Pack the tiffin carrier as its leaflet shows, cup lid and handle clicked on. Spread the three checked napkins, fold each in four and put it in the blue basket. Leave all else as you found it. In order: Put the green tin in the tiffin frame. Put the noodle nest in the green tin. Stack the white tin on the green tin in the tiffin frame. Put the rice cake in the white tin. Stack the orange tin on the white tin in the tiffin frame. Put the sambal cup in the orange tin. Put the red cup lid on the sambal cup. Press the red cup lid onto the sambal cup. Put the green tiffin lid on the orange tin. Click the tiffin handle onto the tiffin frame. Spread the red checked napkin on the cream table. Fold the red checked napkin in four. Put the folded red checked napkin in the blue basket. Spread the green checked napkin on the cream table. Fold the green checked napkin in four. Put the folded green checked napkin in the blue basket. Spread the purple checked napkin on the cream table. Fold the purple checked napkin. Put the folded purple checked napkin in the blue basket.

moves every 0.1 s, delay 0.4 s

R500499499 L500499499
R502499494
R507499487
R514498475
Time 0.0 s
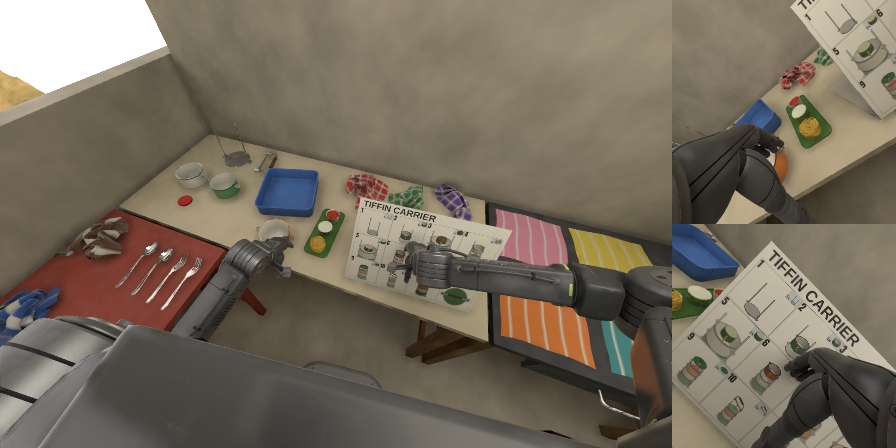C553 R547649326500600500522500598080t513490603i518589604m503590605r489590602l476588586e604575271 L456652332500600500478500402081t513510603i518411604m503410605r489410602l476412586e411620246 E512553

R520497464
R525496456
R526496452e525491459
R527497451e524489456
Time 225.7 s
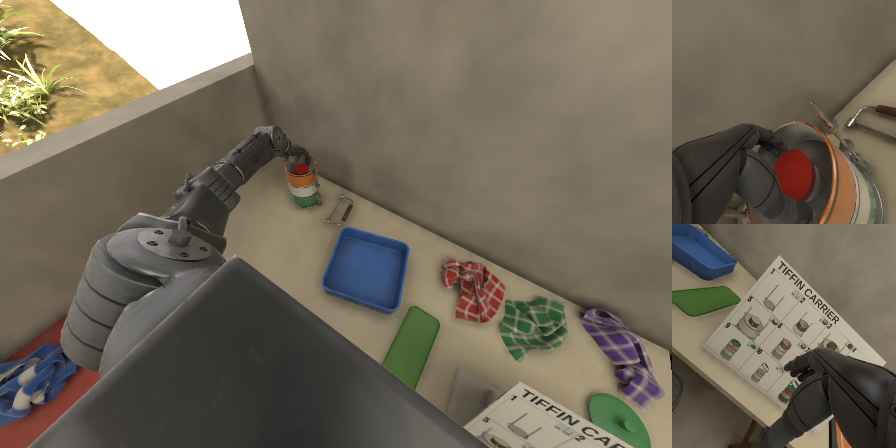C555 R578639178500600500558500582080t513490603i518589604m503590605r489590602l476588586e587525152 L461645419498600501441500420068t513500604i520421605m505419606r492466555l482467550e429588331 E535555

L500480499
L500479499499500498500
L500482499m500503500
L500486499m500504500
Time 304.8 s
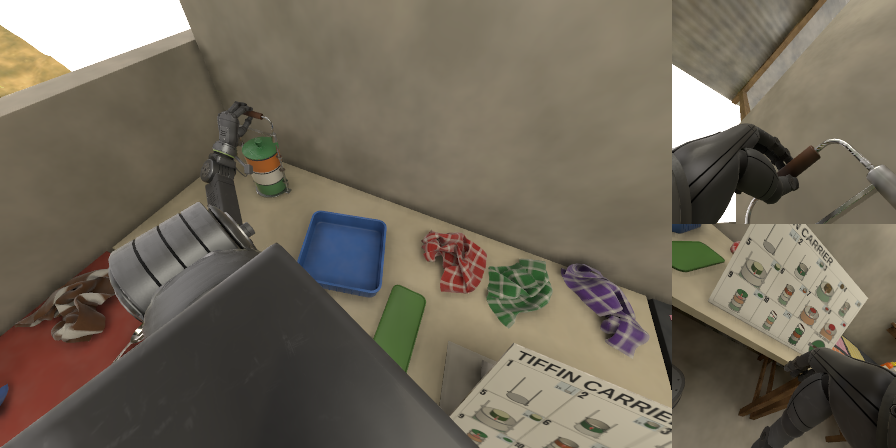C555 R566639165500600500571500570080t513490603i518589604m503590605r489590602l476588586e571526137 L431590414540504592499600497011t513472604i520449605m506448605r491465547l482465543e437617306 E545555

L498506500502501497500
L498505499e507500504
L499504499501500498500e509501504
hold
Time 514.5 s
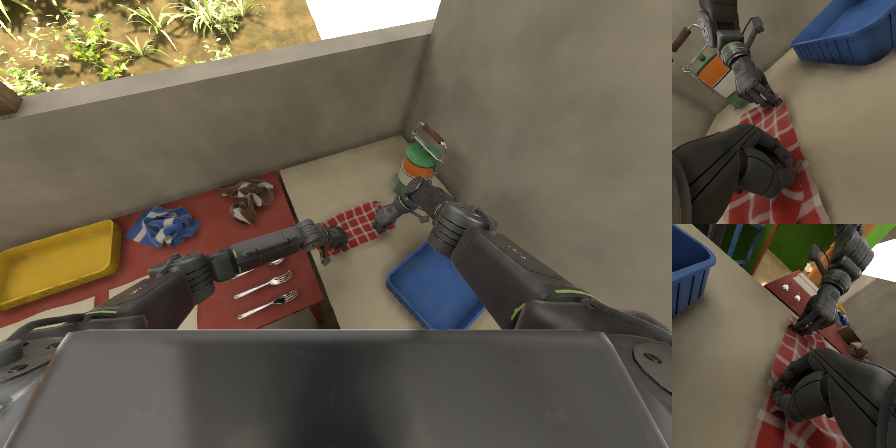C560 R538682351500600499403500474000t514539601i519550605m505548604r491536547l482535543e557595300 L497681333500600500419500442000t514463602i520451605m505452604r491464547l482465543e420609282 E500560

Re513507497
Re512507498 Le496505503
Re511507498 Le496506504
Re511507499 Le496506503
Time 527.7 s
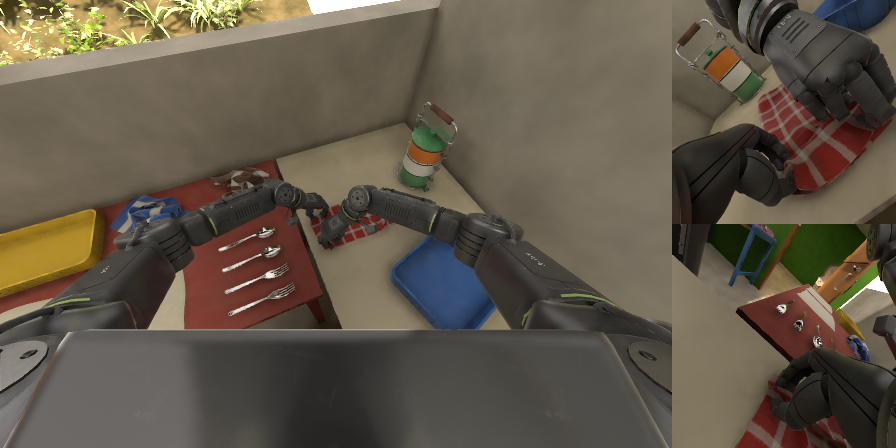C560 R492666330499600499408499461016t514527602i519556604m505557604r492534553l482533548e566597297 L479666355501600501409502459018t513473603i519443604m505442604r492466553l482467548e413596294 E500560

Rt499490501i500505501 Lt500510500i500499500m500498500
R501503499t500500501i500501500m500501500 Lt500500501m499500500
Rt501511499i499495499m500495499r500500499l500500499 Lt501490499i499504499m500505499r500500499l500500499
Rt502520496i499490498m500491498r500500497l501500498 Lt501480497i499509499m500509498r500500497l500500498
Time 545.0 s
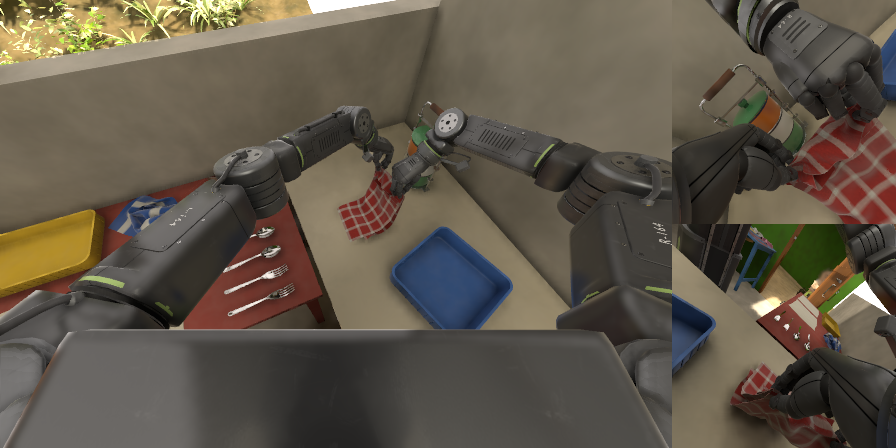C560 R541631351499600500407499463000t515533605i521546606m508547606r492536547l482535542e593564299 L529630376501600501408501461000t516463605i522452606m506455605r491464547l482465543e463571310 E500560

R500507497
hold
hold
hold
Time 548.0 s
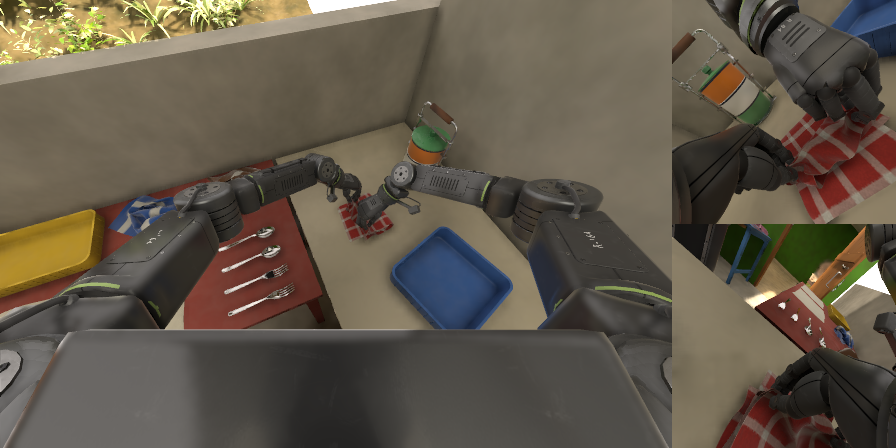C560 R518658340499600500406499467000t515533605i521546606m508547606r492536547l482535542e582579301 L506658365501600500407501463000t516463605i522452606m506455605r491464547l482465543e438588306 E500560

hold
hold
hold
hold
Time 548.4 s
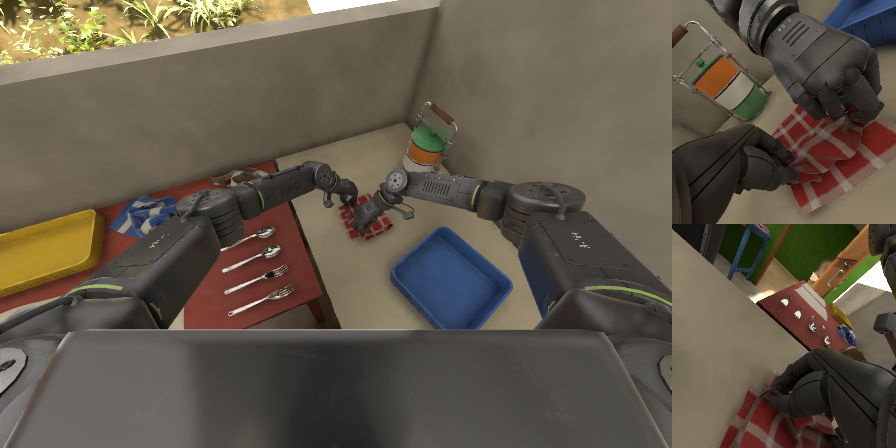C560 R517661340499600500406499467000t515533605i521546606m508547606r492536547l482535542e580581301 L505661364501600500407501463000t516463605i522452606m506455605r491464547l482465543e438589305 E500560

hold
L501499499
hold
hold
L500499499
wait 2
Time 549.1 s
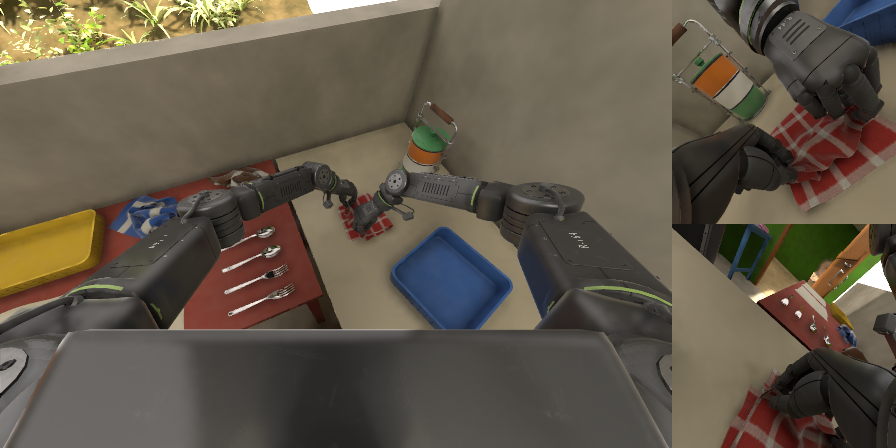C560 R517662339499600500406499467000t515533605i521546606m508547606r492536547l482535542e580581301 L505661365501600500407501463000t516463605i522452606m506455605r491464547l482465543e439589305 E500560

R499502499 L499502499
R498505498500499499500 L498504499501500500500
R497507498 L497507499
R498507498 L497507499
R499505498 L498505499
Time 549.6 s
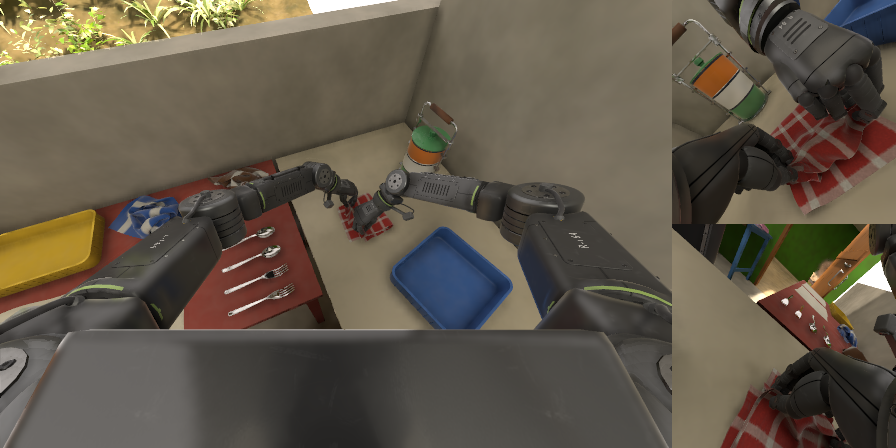C560 R517662340499600500406499467000t515533605i521546606m508547606r492536547l482535542e580581301 L505662365501600500407501463000t516463605i522452606m506455605r491464547l482465543e439589305 E500560

hold
hold
R499500498
hold
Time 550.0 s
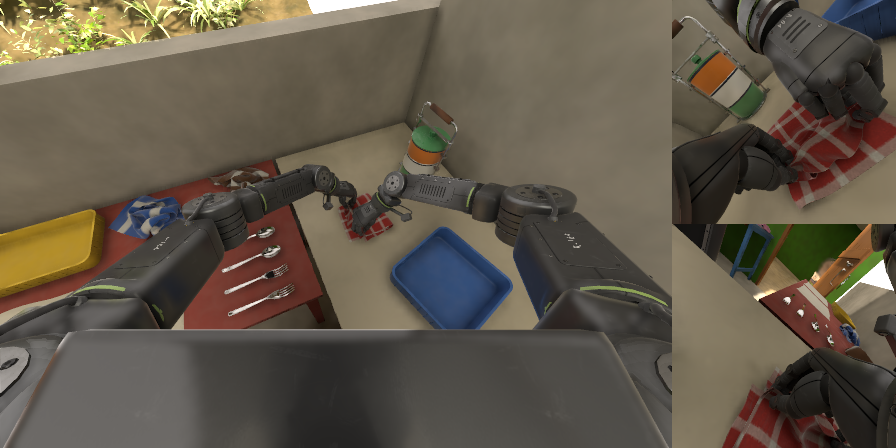C560 R517664339500600500406500466000t515533605i521546606m508547606r492536547l482535542e578582301 L504664365501600501407501463000t516463605i522452606m506456605r491464547l482465543e440591304 E500560

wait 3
R500500499
L499499499
R499500498t501522490i496489495m496489494r500500501l500500501 Lt499480490i496513495m498509495r500500501l500500501
R498500498t499511495i497496497m497495496r500500503l501499503 L497499498t498492495i497507497m498502497r500500503l501501503
R497499497t499499499i499503499m498502499r500498507l501498506 L496500497t497505499i498499499m499495499r501502506l501502506
R496499497t499494500i500505500m500505500r500499505l501498506 L495500497t497510500i498497499m500493500r501502507l500501504
R496499497m500503500 L496500497t497509501i499499500m501495502
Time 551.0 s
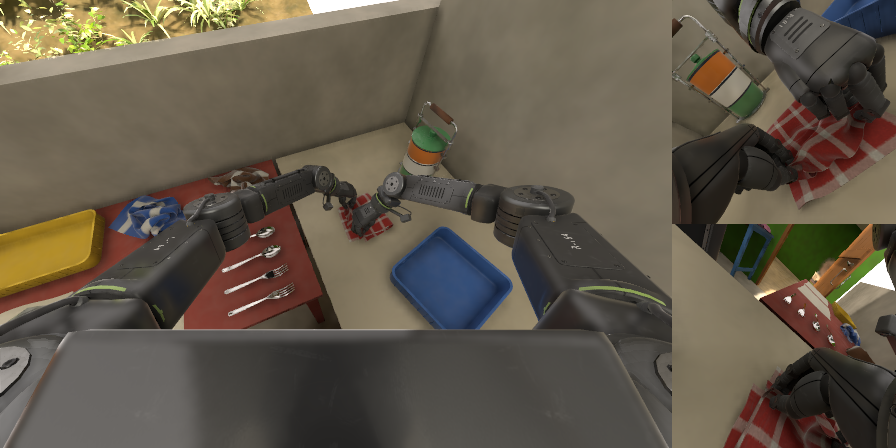C560 R516665339500600500406500466000t515533605i521546606m508547606r492536547l482535542e578582301 L504664365501600501407501463000t516463605i522452606m506456605r491464547l482465543e440591304 E500560

R496499498t500491500i500506500m500506500r500500502 L496499497t498510501i499494500m500493501l500500501
R496499498t500495500i500504500m500504500l500500501 L496499497t499506500i500495500l501501502
R496499498t500494500i500506500m500506500 L496499497t500506500i500494500m500494500
R496499497t500497500i500503500m500503500r500500501 L496499497t501503500i500497500m500497500
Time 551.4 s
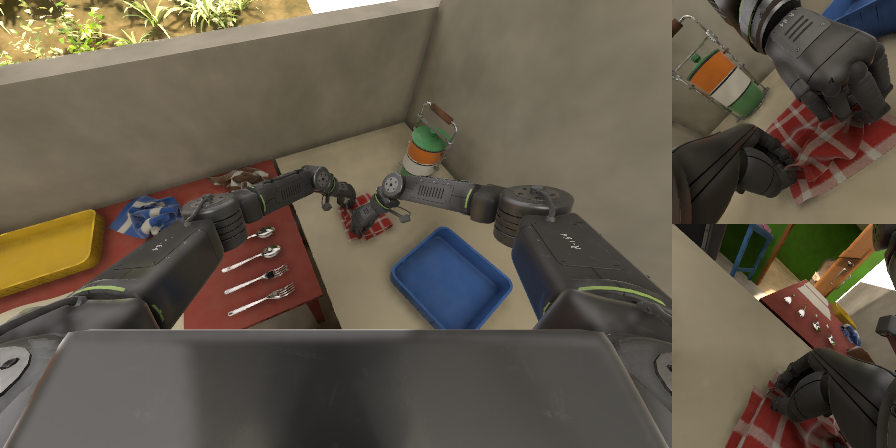C560 R515665339500600500406500466008t512529605i520550605m505551605r492534553l482533549e578582301 L503664365501600501407501463008t513471604i520450605m505450605r492466554l482467548e439591304 E500560

R496499497t500495500i500505500m500505500 L496499497t501505500i500495500m500495500
R496499497 L496499496t500504500i500496500m500496500
R496499497t500494500i500506500m500506500 L496499496t500506500i500494500m500494500
R496500497t500496500i500503500m500503500 L495499497t500504500m500497500
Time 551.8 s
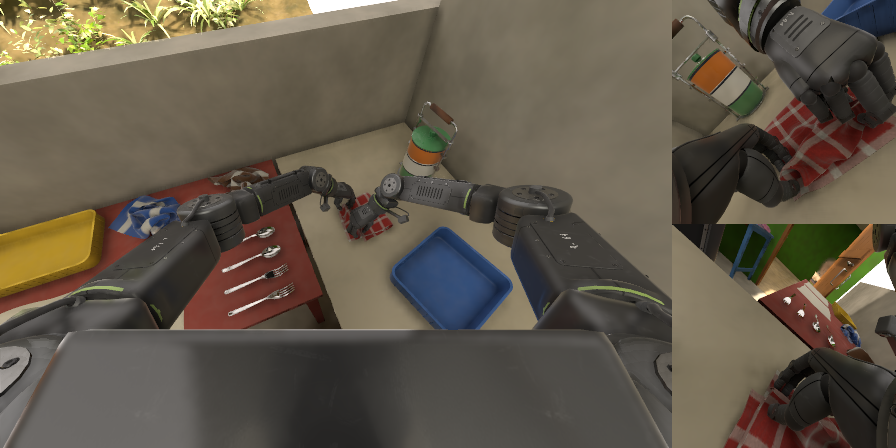C560 R514664338500600500406500466020t512523605i520556605m505556605r492534554l482533550e577583301 L502665364501600501407501463020t512477604i520445605m505444605r492466555l482468549e437591304 E500560

R496500497t500494500i500505500m500505500 L495499497t500506500i500495500m500495500
R496500497t500496500 L496499497t500504500
R496499498t500494500i500506500m500506500 L496499497t500506500i500495500m500494500
R496499498m500504500 L497499497t500504500m500496500
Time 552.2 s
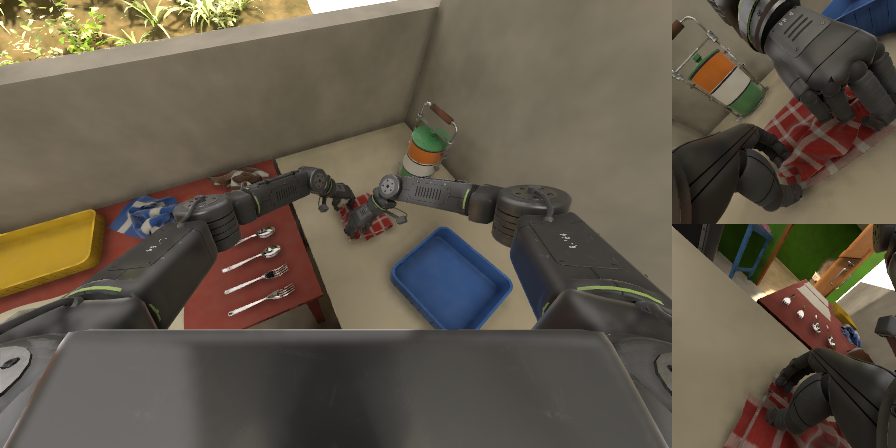C560 R513664338500600500406500466030t512518605i520561605m505561605r492534555l482533550e577583302 L501665363501600501407501463031t513482604i520439605m505439605r492466555l483468550e435591304 E500560

hold
hold
hold
hold
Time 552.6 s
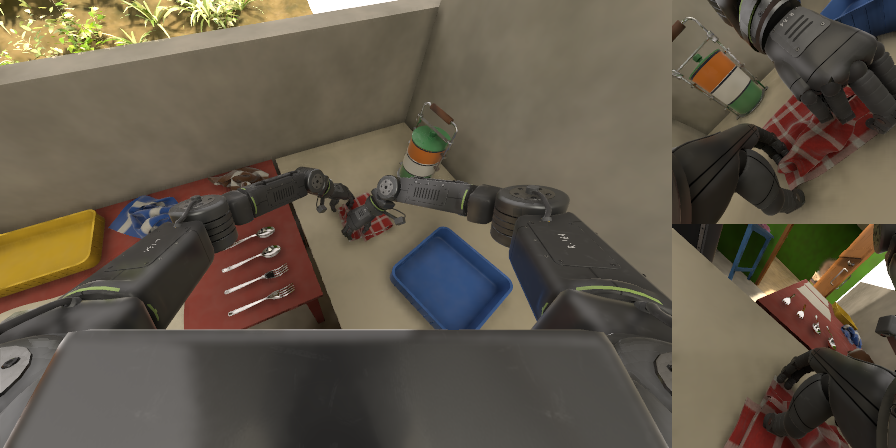C560 R512665337500600500406500466041t512512605i520566605m505567605r492534555l482533550e576583302 L500665363501600501407501463042t513488604i520434605m505433605r492466555l483468550e434591303 E500560

R500495499t500501500
R500491498500500501500
R502490495499500504500
R504492491497500508500
R506494488496500511500
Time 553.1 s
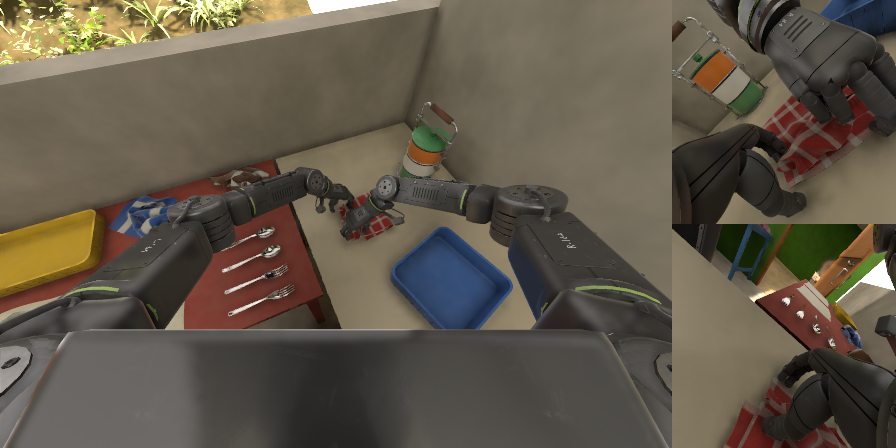C560 R511665337500600500406500466045t512510605i520568605m505568605r492534555l482533550e576583302 L499665363501600501407501463045t512489604i520432605m505432605r492466555l483468550e433591303 E500560

R506496487496500512500 L499500499
R506498487496500512500
R505500488496500511500
R503504491497500508500
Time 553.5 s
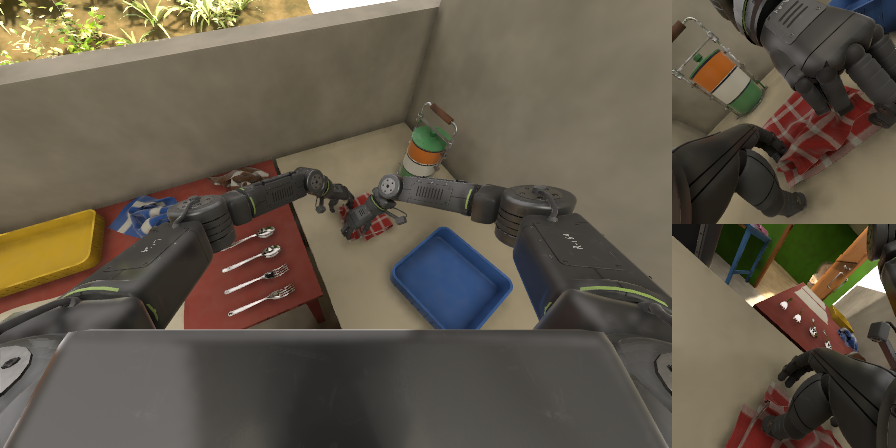C560 R512662335494600498406494466044t512511604i520568605m505568605r492534555l482533550e580583300 L499665363501600501407501463045t512489604i520432605m505432605r492466555l483468550e433591303 E500560

R502508495
R500507498
hold
L500499498
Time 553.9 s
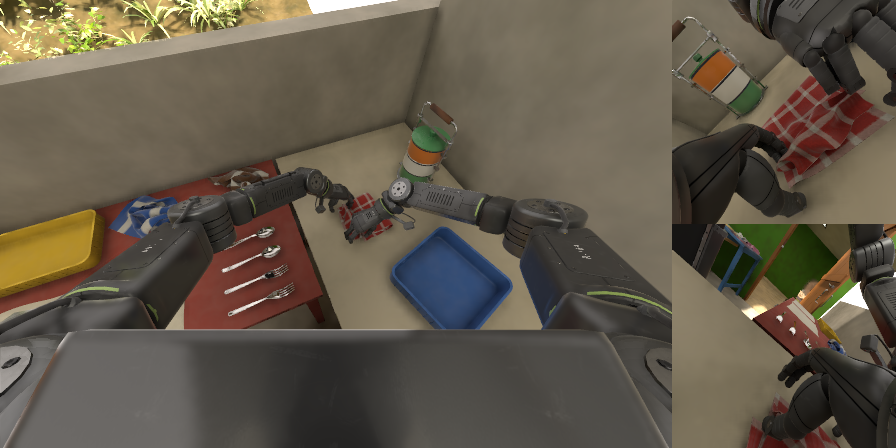C560 R513662331480598493408479467044t512511605i520568605m505568605r492534555l482533550e583587295 L499665363501600501407501463045t512489604i520432605m505432605r492466555l483468550e433591303 E500560

hold
hold
R500499499
hold
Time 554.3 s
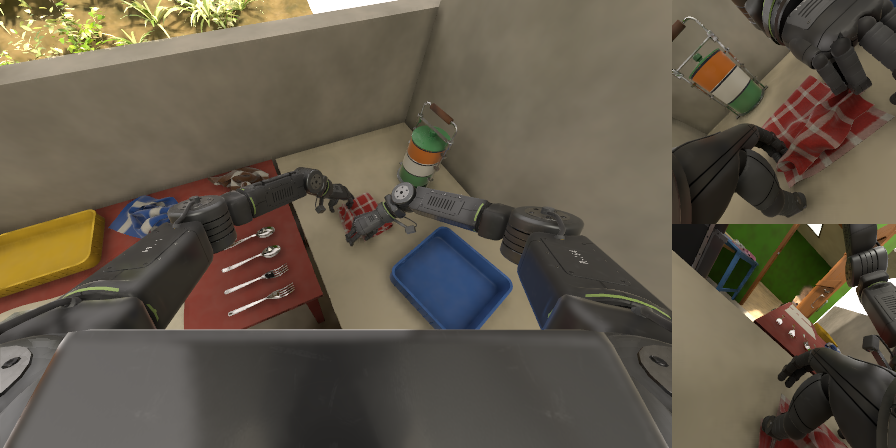C560 R514663331478597492408477467044t512511605i520568605m505568605r492534555l482533550e583589295 L499665363501600501407501463045t512489604i520432605m505432605r492466555l483468550e433591303 E500560

hold
R501499500
hold
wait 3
R499500499 L499500499
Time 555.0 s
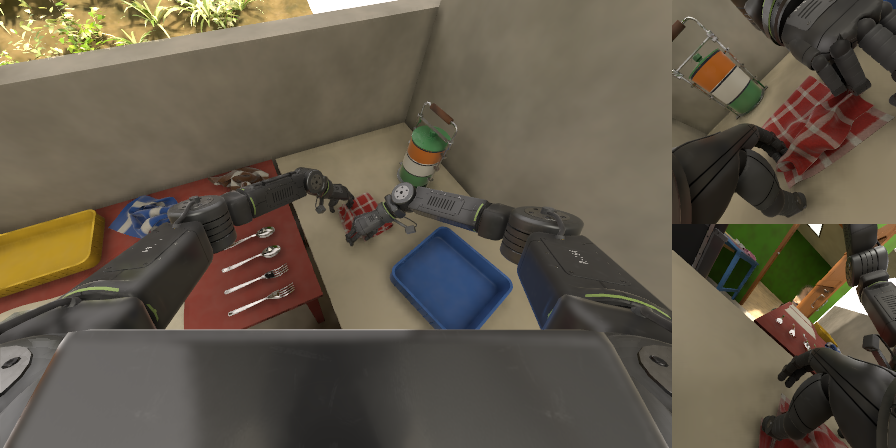C560 R514663331479597492408477467044t512511605i520568605m505568605r492534555l482533550e583588295 L499665363501600501407501463045t512489604i520432605m505432605r492466555l483468550e433591303 E500560

R499501499 L499501499
R499502499
L500501499
R500501498 Lm500501500
hold
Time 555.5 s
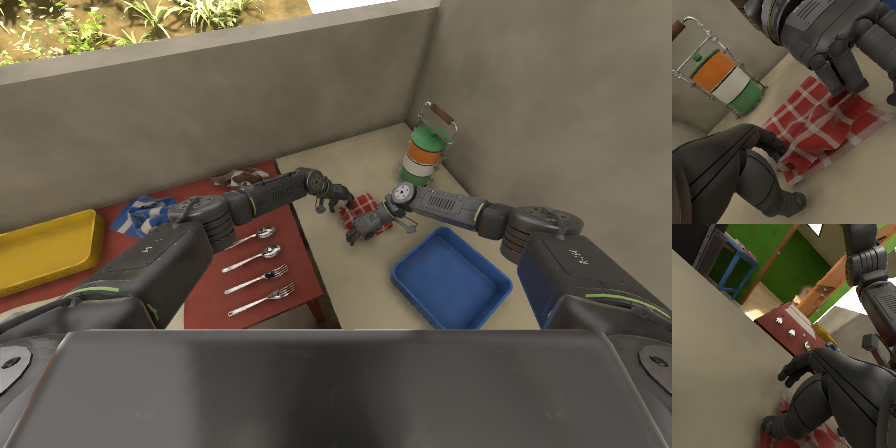C560 R514664331479597493408477467044t512511605i520568605m505568605r492534555l482533550e583589295 L499665363501600501407501463045t512489604i520432605m505432605r492466555l483468550e434591303 E500560

R498501498t501499500
R495501498 Lt500499500
R493500497 L499499498
R492500496
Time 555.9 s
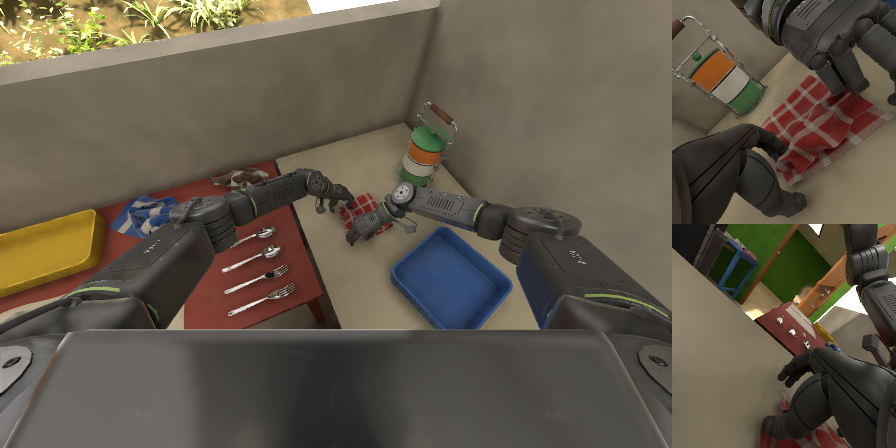C560 R514664331479597493408478467044t512512604i520568605m505568605r492534555l482533550e583589295 L499665363501600501407501463045t512490604i520432605m505432605r492466555l483468550e434592303 E500560

R491500496
R491500496t501501500 L499500499
R491500496
R491500495
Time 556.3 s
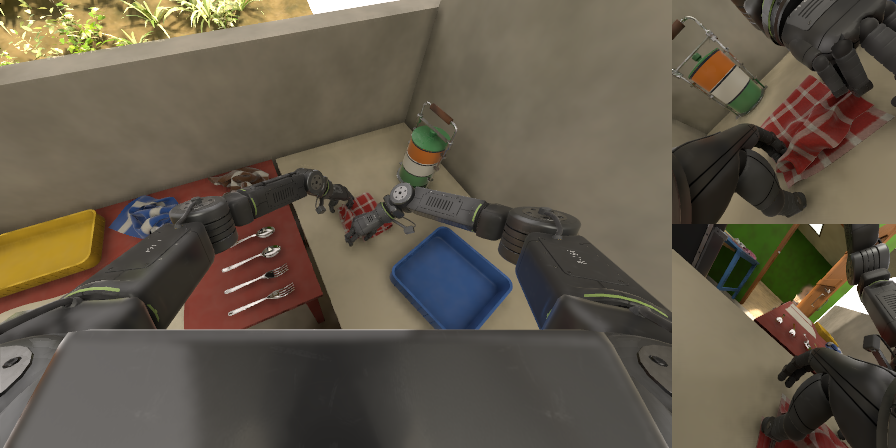C560 R512664331479598493408478467045t513510604i520568605m505568605r492534555l482533550e582589295 L499665363501600501407501463044t512489604i520433605m505432605r492466555l483468550e434592303 E500560

R491500496
R491500496t500501500
R491500496 L500499499
R491500496
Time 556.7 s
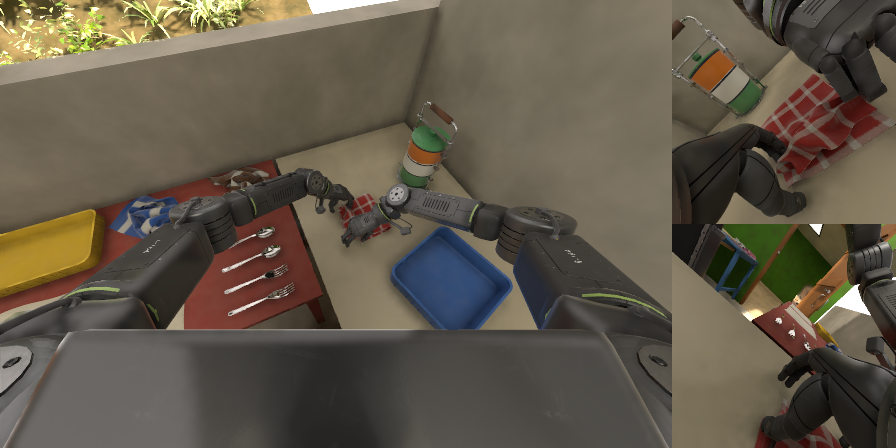C560 R510664330479597493408478467045t513511604i520568605m505568605r492534555l482533550e581589295 L499665363501600501407501463044t513489604i520432605m505432605r492466555l483468550e434592303 E500560

R491500496 L500500499
R491500496
R493500497
R495500498
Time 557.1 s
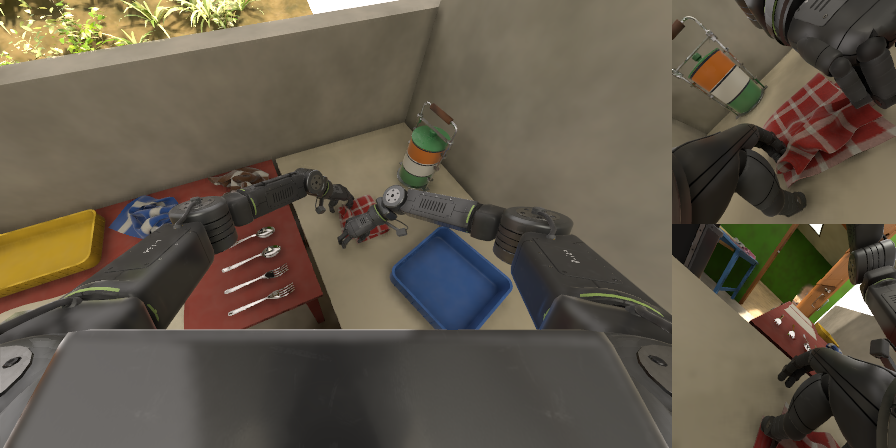C560 R507664329479597493408478467044t513511604i520568605m505568605r492534555l482533550e580590296 L499665363501600501407501463044t513489604i520432605m505432605r492466555l483468550e434592303 E500560

Rt499501501
hold
Li501499500
R500501499
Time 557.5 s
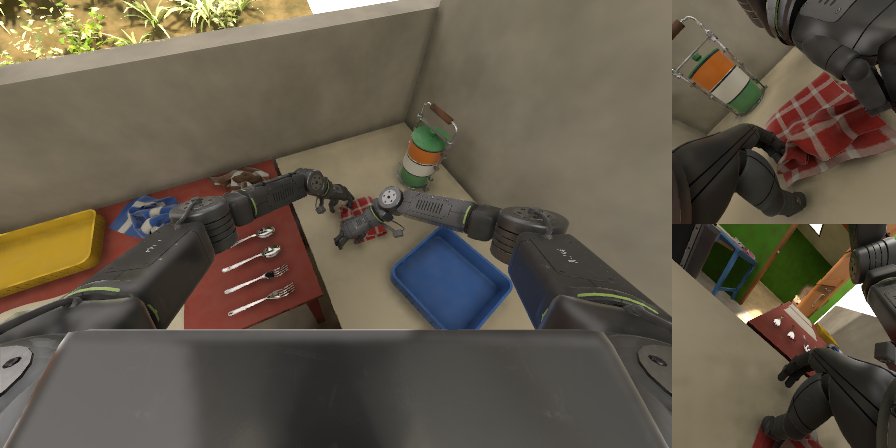C560 R504664328479597493408478467044t513511604i520568605m505568605r492534555l482533550e579590296 L499665363501600501407501463044t513489604i520433605m505432605r492466555l483468550e434592303 E500560

R500500499t500498500i500502500m500502500 L499499499t500502500i501497500m500498500
R500496499 L499496498i500497500m500497500
R500490499t500496499i500502500m500502500 L499492498i500497500
R501481500500501500500 L500485499
R503475501500501499500 L501480499t500502500
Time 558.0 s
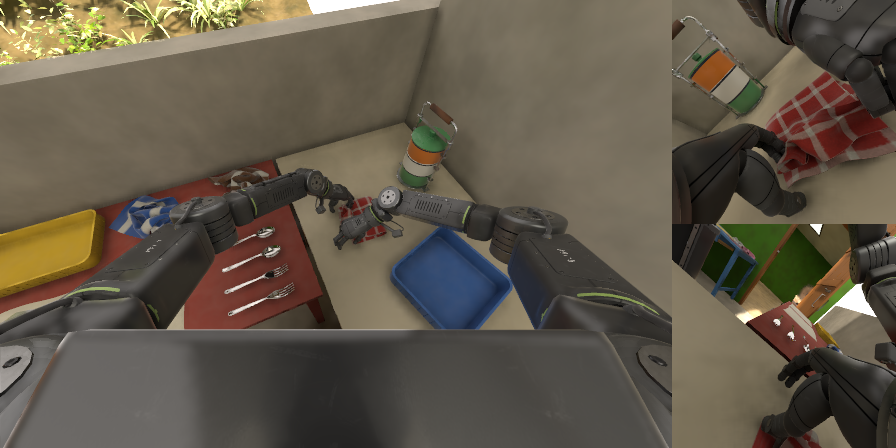C560 R504664328479597493408478467044t513511605i520568605m505568605r492534555l482533550e579590296 L499665363501600501407501463045t513489604i520432605m505432605r492466555l483468550e434592303 E500560

R511478505501503497500 L503479499500501500500
R519484508501504494500 L507481501t500501500
R524489512502505493500t500501500e513483502 L512484503500502500500
R526491513502505492500e512482502 L516486504500502500500
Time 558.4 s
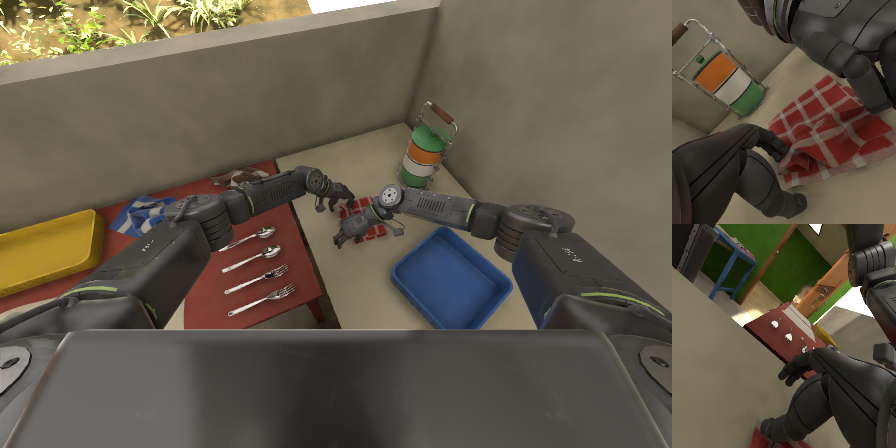C560 R505659328479598493408478468050t512508604i520570605m505570605r492534555l482533550e582588296 L499662363501600501407501463049t512491604i520429605m505430605r492466555l483468550e432590304 E500560

R527491514502506492500 L518487505500503500500
R527491514502506492500 L519487505500503500500
R527491513502506492500 L519488504500503500500
R526492513502506492500 L518488504500503500500
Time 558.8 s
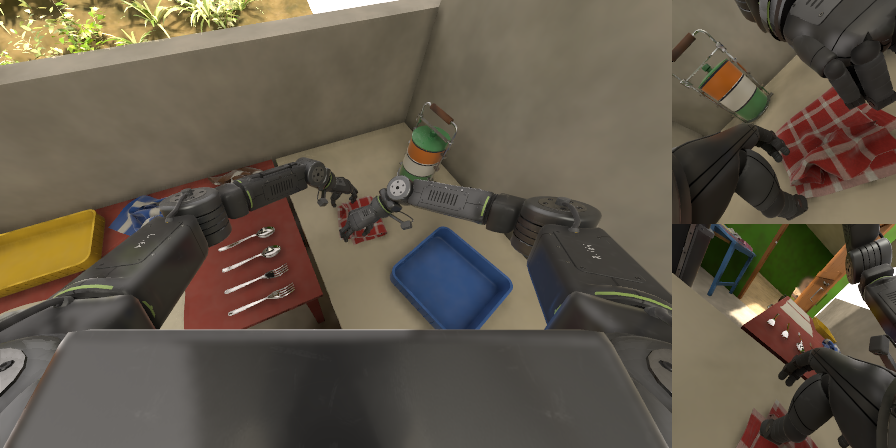C560 R512655332486599495405485472049t512508604i520570605m505570605r492534555l482533550e587582296 L503656364501600501406501465050t512492604i520429605m505430605r492466555l483468550e433588306 E500560

R522493511502505493500 L516489504500503500500
R516494508502504494500 L512491503
R510496504
hold
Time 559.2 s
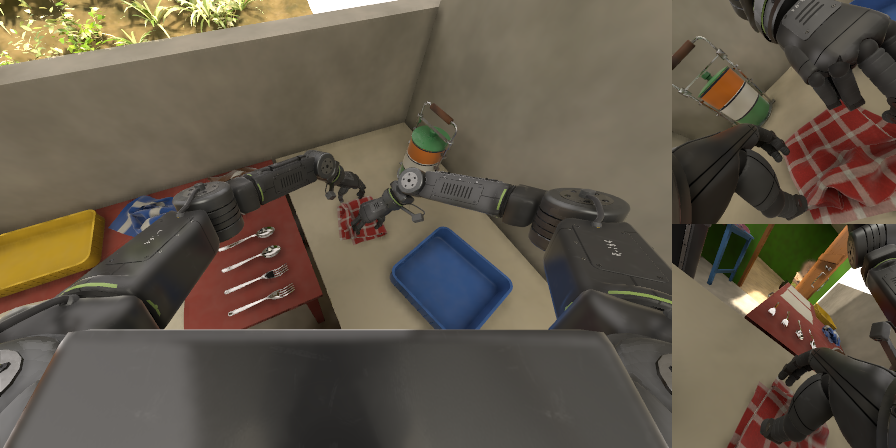C560 R521652337495600498402494479049t512508604i520570605m505570605r492534555l482533550e591577296 L509652366501600500405501468050t512492604i520429605m505430605r492466555l483468550e440586307 E500560

hold
hold
hold
L500499498
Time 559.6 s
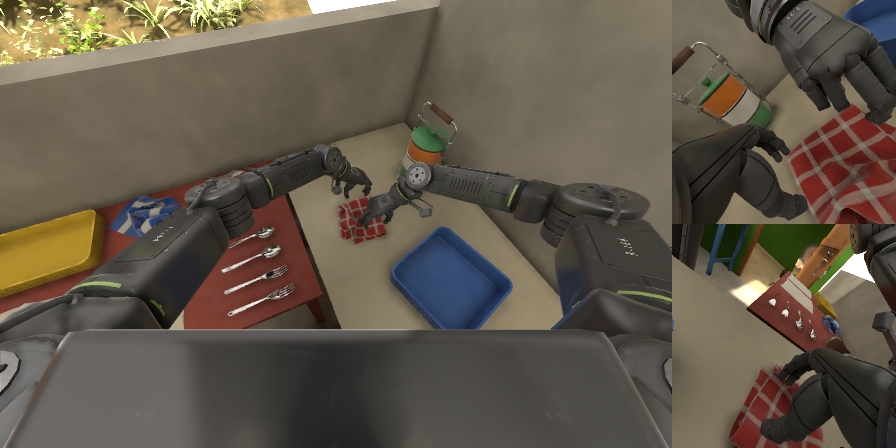C560 R526651339500600500402500482049t512508604i520570605m505570605r492534555l482533550e592575296 L512650367500600500405500470050t512492604i520429605m505430605r492466555l483468550e443585308 E500560

R498500499
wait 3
R495500498t500503500i500497500m500497500 L496500498500501500500t500497500i499503500m500503500
R491501498t500506500i500495500m500495500 L493501497500502500500t500494500i499505500m500505500
R485503497m500495500 L489503495500503500500i500505500m500505500
R480504497t500505500i500495500m500495500e487502509 L486505493500504500500t500495500i500505500m500505500
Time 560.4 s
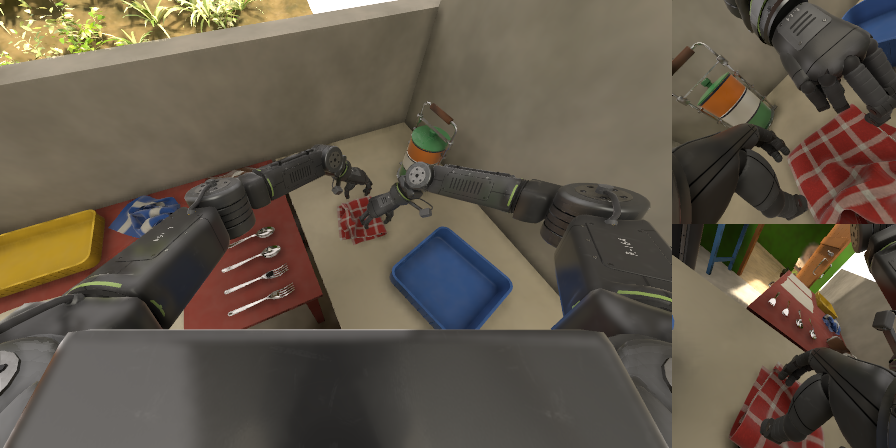C560 R526651339500600500402500482049t512508604i520570605m505570605r492534555l482533550e592575296 L512650367500600500405500470050t512492604i520429605m505430605r492466555l483468550e444585308 E500560

R477505497t500504500i500495500m500495500 L484506492500504500500t500496500i500505500m500505500
R475504497t500504500m500496500 L483505492500504500500t500498500i500501500m500501500
R476505497t500502500i500498500m500499500 L483505493500504500500t501491499i500504500m500504499r500500499l500499499
R476505497t501509499i499495499m500495499r500500499l500500499 L484506493500504500500t500499500i500501500m500501500r500500501l500500501
